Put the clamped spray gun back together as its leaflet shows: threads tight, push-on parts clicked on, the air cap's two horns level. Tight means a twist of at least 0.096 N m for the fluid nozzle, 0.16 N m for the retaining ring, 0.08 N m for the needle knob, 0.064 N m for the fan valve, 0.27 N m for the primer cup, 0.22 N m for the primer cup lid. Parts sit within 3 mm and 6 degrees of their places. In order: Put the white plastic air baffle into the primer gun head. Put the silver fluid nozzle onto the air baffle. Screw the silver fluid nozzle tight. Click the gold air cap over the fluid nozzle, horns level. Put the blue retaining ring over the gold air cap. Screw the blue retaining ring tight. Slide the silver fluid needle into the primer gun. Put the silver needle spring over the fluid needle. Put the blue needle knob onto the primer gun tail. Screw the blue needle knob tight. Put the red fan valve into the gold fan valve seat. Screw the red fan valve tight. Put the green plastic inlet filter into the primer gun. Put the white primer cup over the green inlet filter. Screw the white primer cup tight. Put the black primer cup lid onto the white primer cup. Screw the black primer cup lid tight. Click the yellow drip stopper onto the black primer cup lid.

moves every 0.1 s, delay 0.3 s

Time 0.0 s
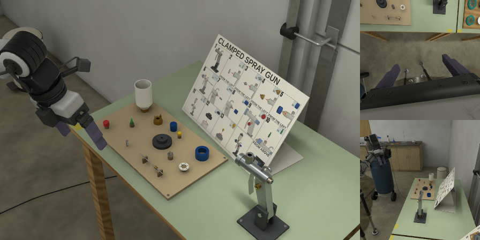C541 R447667426531595505577478440110e354654452

hold
B505498500
B516492500
B531484500
B540480500
B539480500
B528486500
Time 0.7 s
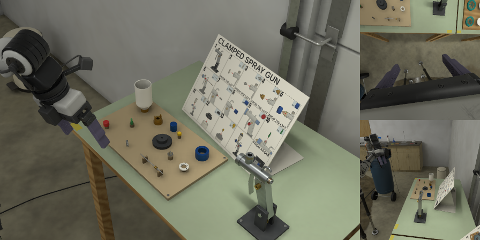C541 R449666427532595505576478440110e356654453

hold
hold
hold
hold
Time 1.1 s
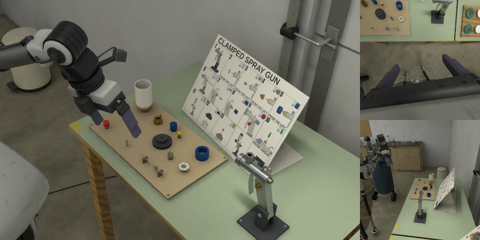C541 R464667435531595505577478440110e371654461

hold
hold
hold
hold
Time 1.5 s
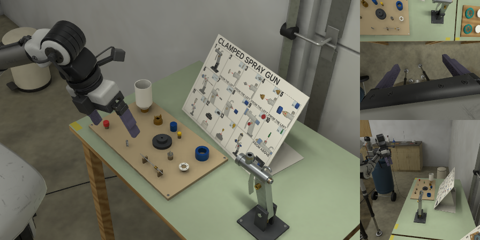C541 R463667435531595505577478440110e371654461

hold
R503504504501498499497
R506508508503495499484
R512516516504490498500
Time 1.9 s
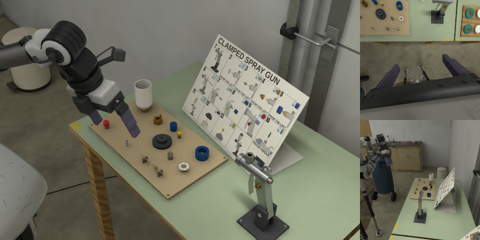C541 R463667435531595505577478440110e371654461

R518524523505485497471e497496497
R524535532504479496500e499495497
R527542538502473495488e507499503
R530547542498469495500e518509513
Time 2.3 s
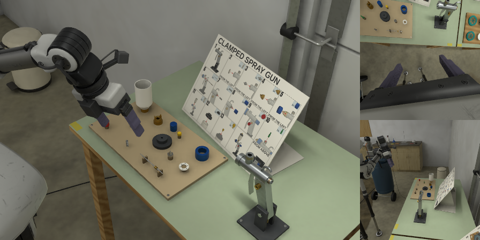C541 R467671439532594512581479446089e371653461

R531550544495467496489e527519521
R531552544492466497500
R530553542490465498492
R528553542488465500500
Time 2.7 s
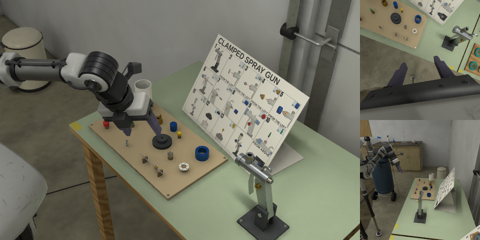C541 R477688454531592524594474479063e373654463

R528554541487466501500
R527555540486467503500e541520515
R526555538485469505500e542522513
R523554534485473507500e543526511
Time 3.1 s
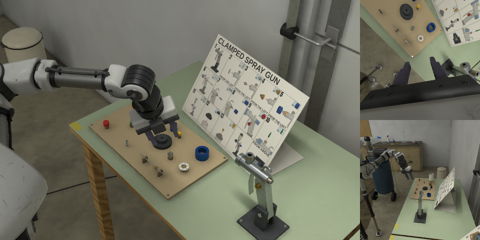C541 R489709470520595522592474528051e387660470

R519552529487477507500e541530509
R514547521490484506500e532528506
R508540513494491504500e520521503
R504529505497496502500
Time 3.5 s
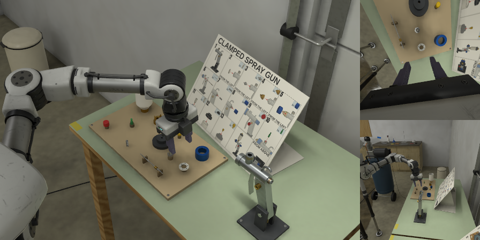C541 R499730484506600508575491566051e403670475

R501519502
R501510500
R500505501
hold
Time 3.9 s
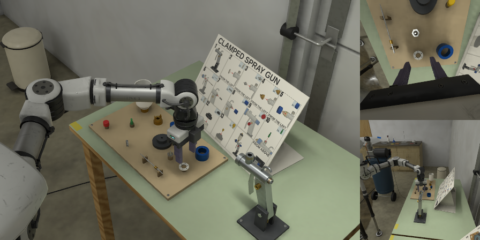C541 R502745489500600500567500575051e413679477

hold
R500500500
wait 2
R499504499
R497509499
R496515499
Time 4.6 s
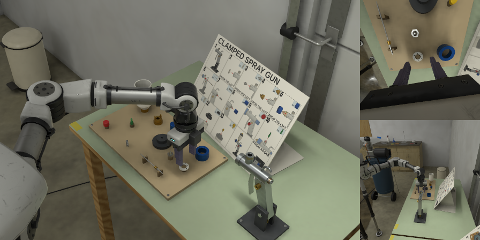C541 R502747489500600500567500575051e413680477

R496518499
R497516499
R498513500
hold
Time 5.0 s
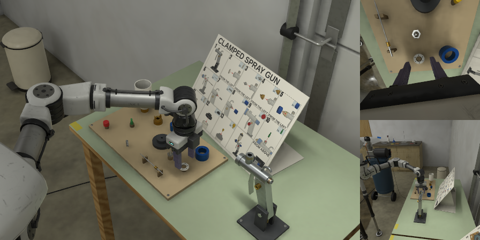C541 R501751489500600500567500575051e412682477

R500503500
hold
R500500500500500500460
R500499500500500500460
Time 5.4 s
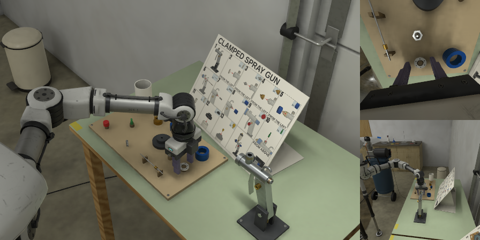C541 R500755489500600500567500575051e411685477

R500499500500500500460
hold
hold
R500500500500500500460
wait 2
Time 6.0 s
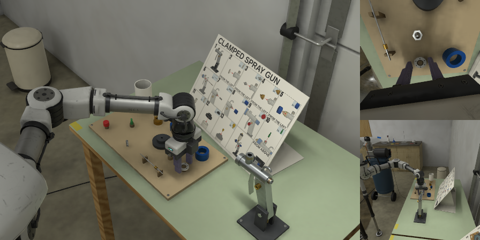C541 R500755489500600500567500575034e411685477

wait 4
R500494500e501495500
R501488500e499490499
R502482501503497498500
R505481501506493496500
R511477501508484491500
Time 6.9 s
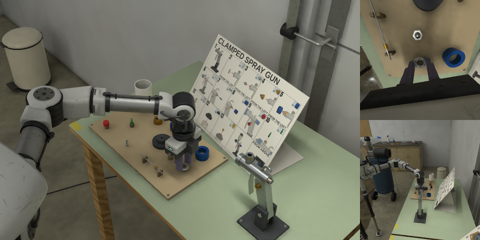C541 R500754489500600500567500575029e411685477

R516478499506475487500
R520478496498465483500e489497500
R523479494489460481500e491506501
R523481491478458482500e491514501
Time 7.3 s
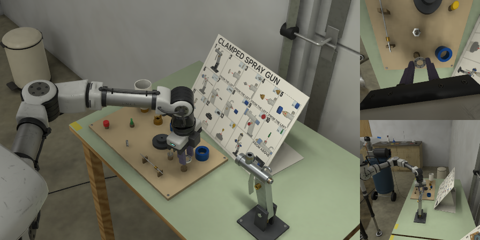C541 R503746489508599509554488583029e410680477

R522484489470460484500
R521485488462463488500
R520485487458466490500
R519486487455471494500e505531499
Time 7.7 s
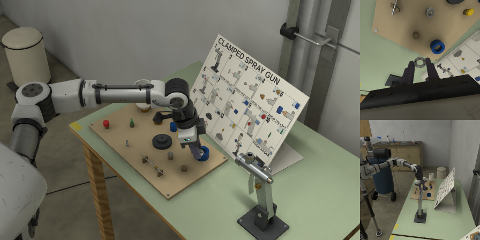C541 R512738486528596500501500600029e406681477

R518486487453475496500e508532498
R517485486450479497500e510537496
R515486486448482498500e511542494
R515484487448486499500e513542491
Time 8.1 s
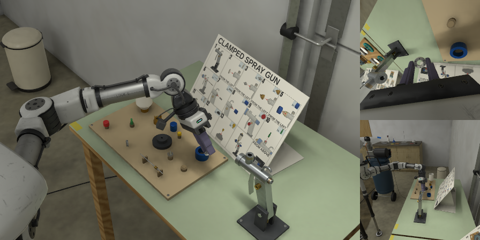C541 R520731481545582464461554574029e406693477

R515484488449489499500e514542489
R513485489453492498500
R512488489459494498500e512547483
R509491490471497498500e511541483
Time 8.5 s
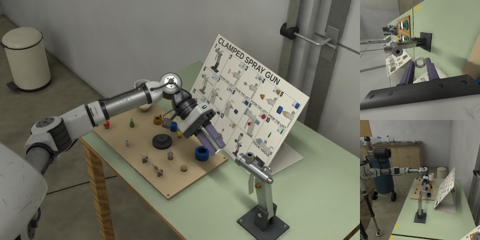C541 R526725475559543431451586511029e411708475

R506495493486499499500e507524489
hold
hold
R500500500500500500500
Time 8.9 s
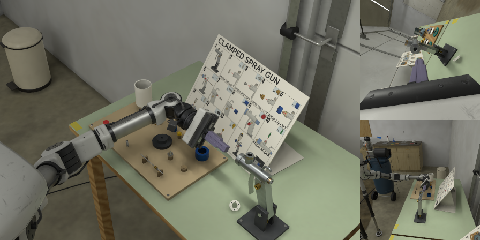C541 R531720471564505424452581465000e416725469

hold
hold
hold
R501503499499499502510
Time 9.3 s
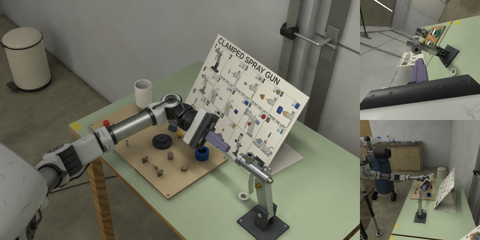C541 R531720471565504424452580464000e417727468

R502507498498497505516
R504514497496494510500
R506520497494490515528
R509528495491486522500
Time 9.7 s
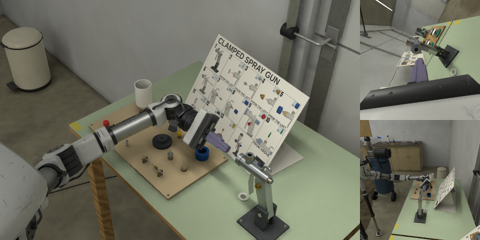C541 R531721471565505424451579463000e417727468

R510533494489483527523e477494503
R511537493486479531500e477486506
R511540494484476532505e479477509
R510540493483476530500e486472511
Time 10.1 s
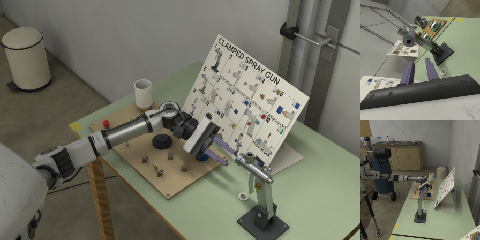C541 R534729469573515434441562448035e411729468

R509537494485477526500e494466513
R507531495488481521500e501465512
R505525496491485517500e506467510
R504517497494490511500
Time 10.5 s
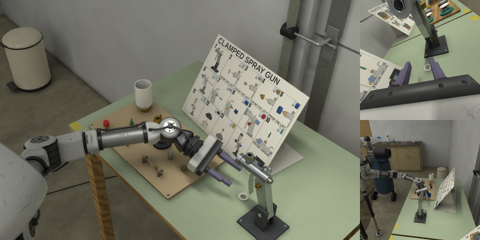C541 R538745466580536453443522421047e404721471

R503511498496494507500
R501505499
R500502500
R500501499500500501500
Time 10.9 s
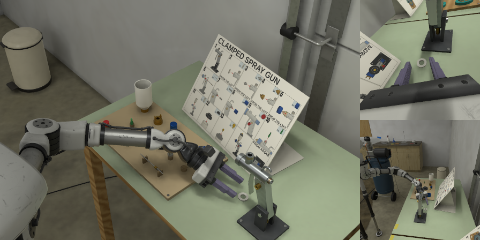C541 R540754465580548463457502410047e405709475

hold
hold
hold
hold
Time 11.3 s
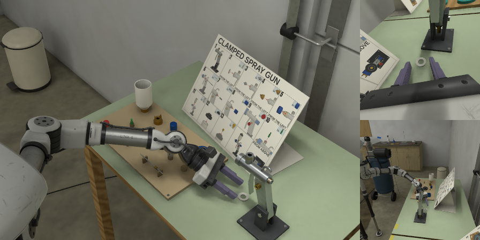C541 R540755464579550464458500409047e406708475

R501500500
R502501499
R504501498500499500500
R505502498
R505502498
R505503498
R505503498
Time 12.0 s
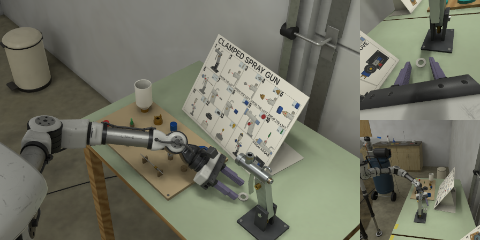C541 R541756464579550464459500409047e407707475

R505502498
R505502498
R505503498
R504504498
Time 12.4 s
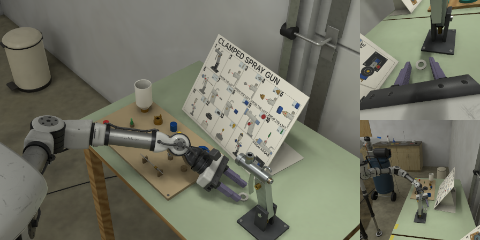C541 R543757463579550464459500409047e409707475

R503504498
R502503499
R501503499
R500503500
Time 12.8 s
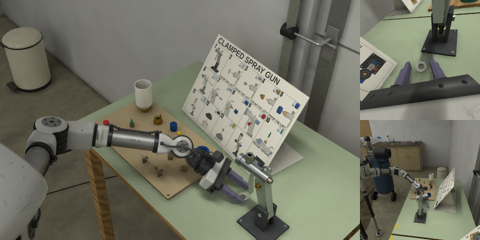C541 R545758462579550464459500409047e411708475

R500503500
hold
R500502500
R500500500
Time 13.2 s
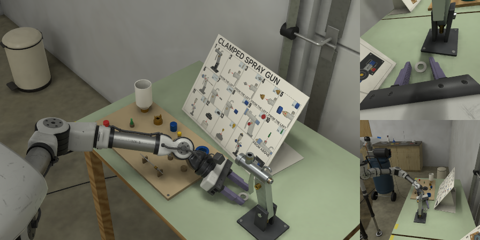C541 R546759462579550464459500409047e411709475

hold
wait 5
R499500501500501500495
hold
hold
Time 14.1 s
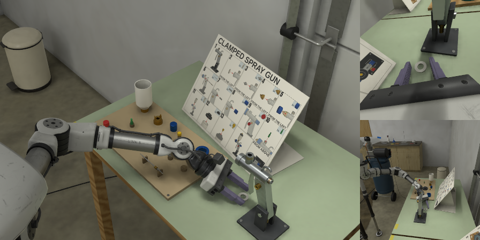C541 R546759462579550464459500409047e411709475

hold
R500500500500500500495
hold
R500500500500500500495
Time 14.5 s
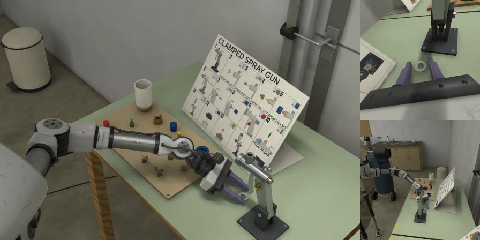C541 R545759462579550464458500409042e411710475

hold
R500500500500500500495
hold
hold
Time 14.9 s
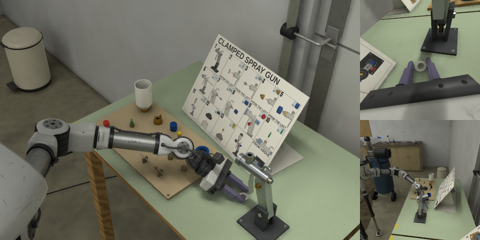C541 R545759462579550464458500409032e411710475

hold
R500495500500500500495
R500489500
R498484501501500500500
R496483502503500500500
R490484505510501501500
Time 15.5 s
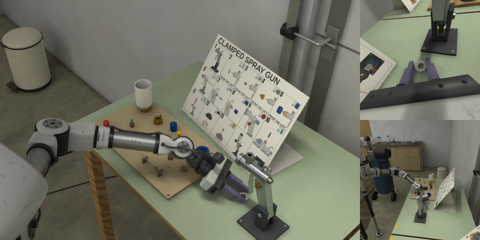C541 R545758462579550464458500409030e411709475

R483485507517503503500
R477486508528508505500
R474488508537513506500e498424500
R474491507543519508500
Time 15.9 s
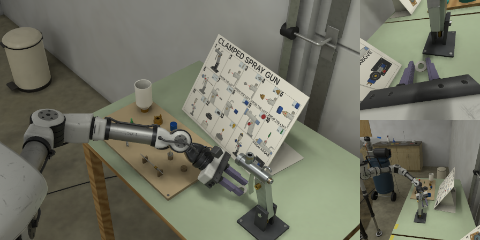C541 R543752464578554468458508410030e409702476

R474494505545522511500
R476497503545525513500e510449489
R477499502545526515500e504478494
R479502503544526516500e501500500
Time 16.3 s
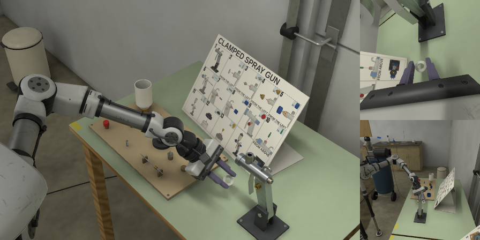C541 R532748467568572486439545434030e408675477

R481503503543526517500e506503501
R483505500543526519500e514503501
R484508499543525519500e522501499
R487510497541521518500e525507501
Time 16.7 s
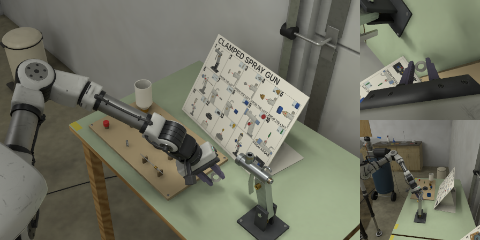C541 R523748468553584513416554494030e410662474

R489511497536517515500
R493512496528512511500
R496512497521508507500
R498513497512504504500
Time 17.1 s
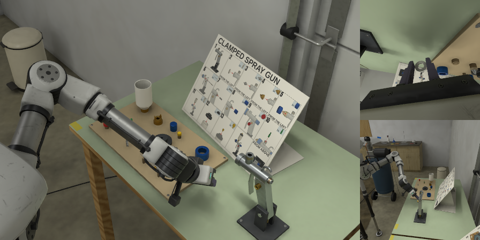C541 R517750468542579545413521545030e417663474

R499512498
R499508500
R500504500
hold
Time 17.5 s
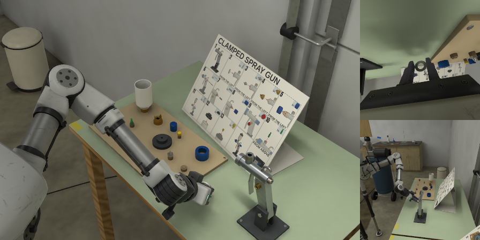C541 R515755467541569560418500557030e427665473

hold
R500501500
hold
hold
hold
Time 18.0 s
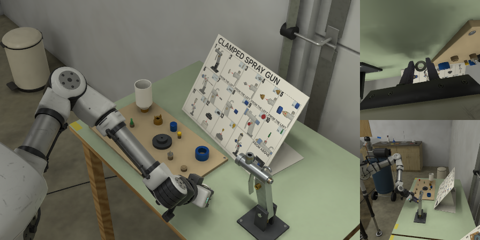C541 R515757467541569560418500557030e428667473

hold
R500502500
R500504500e502501500
R500505500e502500500
R500505500
R500505500
R500505501
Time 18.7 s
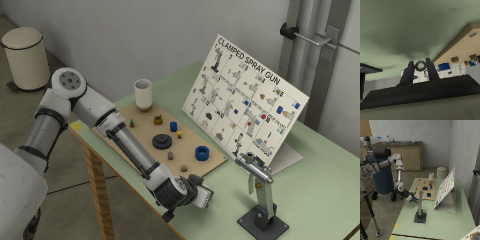C541 R515758467541569560418500557030e428668473

R500504501
R500503500
R500500500
hold
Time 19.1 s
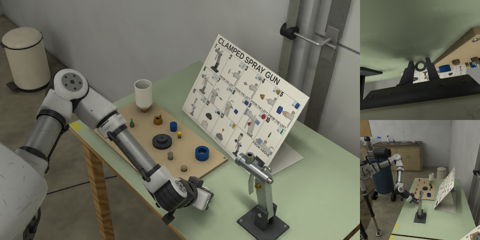C541 R515760467541569560418500557030e429669473

hold
hold
hold
hold
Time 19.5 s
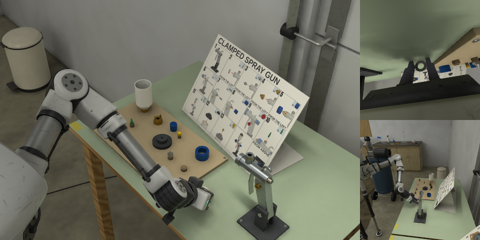C541 R515760467541569560418500557030e428669473

R500500500500500500521
hold
hold
hold
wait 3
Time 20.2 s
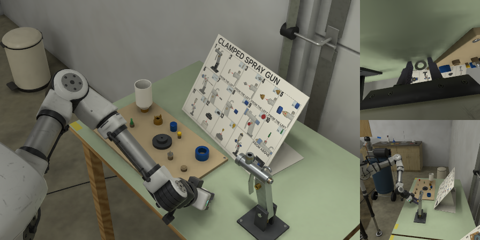C541 R515760467541569560418500557046e428669473

hold
R499494498
R498488497
R496484497499499500500
R494485498498499502500
